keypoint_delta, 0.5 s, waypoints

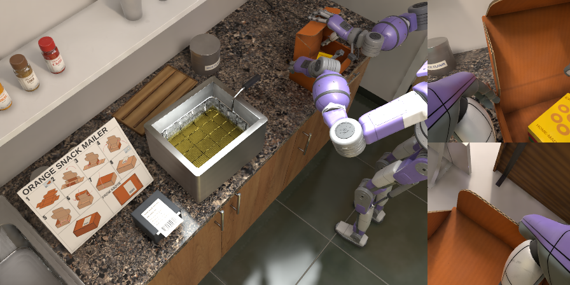R 398 1137 1281, -55 66 50, -49 -75 44, 96, tips 15 -12 123, 22 109 123, 4 106 125, -12 106 122. L 360 1231 1149, 28 91 32, 77 -1 -64, 90, tips 16 7 123, 22 -98 125, 4 -98 125, -12 -99 122. Base. Camera 2234, 0 83 55, 100 1 0

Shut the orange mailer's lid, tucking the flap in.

R510447496566520439529584473t500501501i499501499m500500500r499501500 L502510502497500500503503493t499497501i499501500m500501500r500500500 B500500500
